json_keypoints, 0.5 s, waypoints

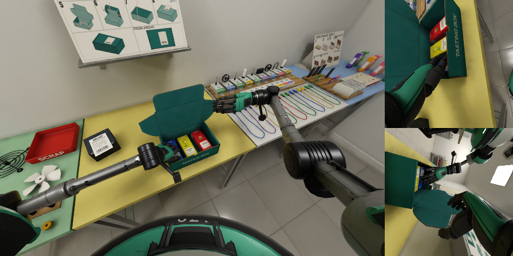R 564 -127 1054, 46 82 -34, -81 55 23, 70, tips 15 4 125, 21 89 126, 4 89 125, -13 89 122, -27 92 108. L 348 135 898, -3 38 -92, -84 49 23, 30, tips 56 -104 74, 28 -144 94, 2 -154 101, -18 -145 97, -39 -121 88. Base. Head 0 48. Camera 84 0 1447, 66 0 -75, 0 -100 0
{"right": {"points": [509.5, -225.2, 1095.0, 600.7, -151.3, 1043.6, 528.3, -102.3, 1064.1], "thumb": [14.5, 4.4, 124.5], "index": [21.0, 89.1, 125.8], "middle": [3.6, 89.4, 125.4], "ring": [-12.8, 89.3, 121.9], "little": [-27.2, 91.6, 108.4]}, "left": {"points": [350.9, 89.1, 1008.6, 326.6, 147.2, 903.3, 369.0, 122.2, 891.9], "thumb": [55.9, -103.7, 73.8], "index": [27.8, -144.2, 93.9], "middle": [2.2, -154.1, 101.1], "ring": [-18.0, -145.0, 97.3], "little": [-38.8, -121.0, 87.6]}, "base": [0.0, 0.0, 0.000], "head": [-0.001, 0.839]}

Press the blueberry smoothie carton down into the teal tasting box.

{"right": {"points": [510.3, -225.3, 1094.7, 601.7, -151.7, 1043.1, 529.1, -102.3, 1063.7], "thumb": [14.5, 4.2, 124.5], "index": [20.9, 88.4, 125.8], "middle": [3.6, 89.5, 125.4], "ring": [-12.8, 89.0, 121.9], "little": [-27.2, 91.8, 108.3]}, "left": {"points": [353.8, 84.2, 1033.5, 326.6, 143.7, 929.8, 367.9, 119.2, 916.9], "thumb": [55.9, -103.7, 73.7], "index": [28.3, -143.4, 95.1], "middle": [7.3, -153.1, 102.3], "ring": [-18.1, -145.1, 97.2], "little": [-38.9, -119.4, 89.4]}}
